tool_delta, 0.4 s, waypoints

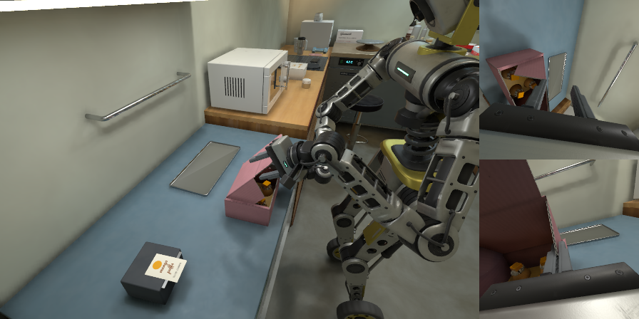R 99 536 722, -95 0 32, 32 2 95, 2. L 48 399 517, -66 59 46, -49 -80 34, 47. Base. Camera 651, -1 58 81, 100 2 0

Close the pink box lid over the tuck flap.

R500500500500500500498 L439558495504513490526 B500500500
